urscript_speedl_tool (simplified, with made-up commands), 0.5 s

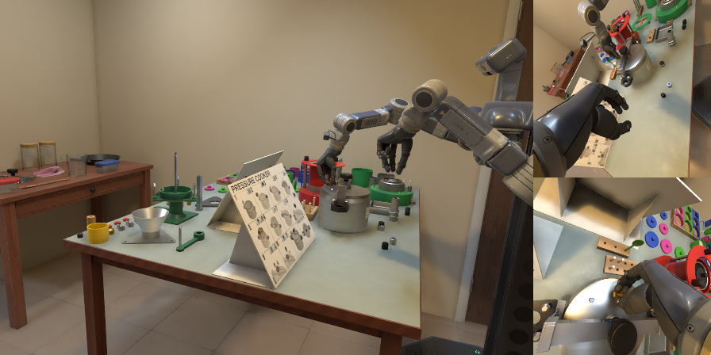R 269 314 1437, 25 94 -23, -69 34 64, 7, tips 14 35 124, 23 55 125, 6 59 125, -9 41 58, -21 40 53. L 380 182 1038, -1 100 0, 32 0 -95, 21, tips 15 -29 124, 24 -65 125, 6 -65 126, -10 -40 66, -22 -39 60. Base. Camera 493, 1 21 98, 100 -4 0

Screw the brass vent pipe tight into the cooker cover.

right: speedl(in_tool([-0.007, -0.002, 0.001, -0.01, 0.61, 1.67]), a=5)
right: rq_move(255)
right: set_thumb([0.000, 0.000, 0.000])
right: set_index([0.000, 0.000, 0.000])
right: set_middle([0.000, 0.000, 0.000])
right: set_ring([-0.001, 0.002, -0.002])
right: set_little([-0.001, 0.002, -0.003])
left: speedl(in_tool([0.000, 0.000, 0.000, 0.00, 0.00, 0.00]), a=5)
left: rq_move(199)
left: set_thumb([0.000, 0.000, 0.000])
left: set_index([0.000, 0.000, 0.000])
left: set_middle([0.000, 0.000, 0.000])
left: set_ring([0.000, 0.000, 0.000])
left: set_little([0.000, 0.000, 0.000])
set_base([0.000, 0.000, 0.000])
